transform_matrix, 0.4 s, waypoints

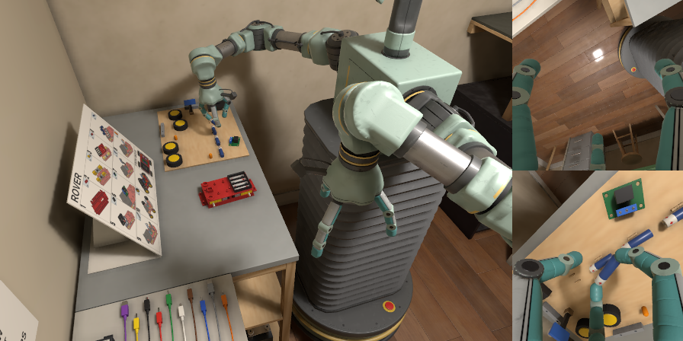R 428 -401 72, -13 -4 -99, 93 35 -13, 50, tips 0 -30 145, 30 15 146, -31 16 147. L 333 369 313, 0 0 -100, 0 -100 0, 142, tips 0 82 147, 71 -41 147, -71 -41 147. Base. Camera 596 734 825, -20 -72 -67, -96 29 -2
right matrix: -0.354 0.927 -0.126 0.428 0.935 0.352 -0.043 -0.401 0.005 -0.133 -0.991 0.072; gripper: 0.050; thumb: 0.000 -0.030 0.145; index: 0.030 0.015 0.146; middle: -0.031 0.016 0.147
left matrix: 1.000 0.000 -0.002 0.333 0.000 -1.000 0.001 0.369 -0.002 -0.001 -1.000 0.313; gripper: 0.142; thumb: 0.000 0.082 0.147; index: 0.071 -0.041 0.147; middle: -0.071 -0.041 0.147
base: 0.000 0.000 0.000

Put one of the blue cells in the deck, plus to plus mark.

right matrix: -0.791 0.608 -0.066 0.428 0.611 0.786 -0.097 -0.281 -0.007 -0.117 -0.993 0.079; gripper: 0.035; index: 0.024 0.014 0.145; middle: -0.025 0.014 0.145
left matrix: 1.000 0.000 -0.001 0.333 0.000 -1.000 0.001 0.369 -0.001 -0.001 -1.000 0.313
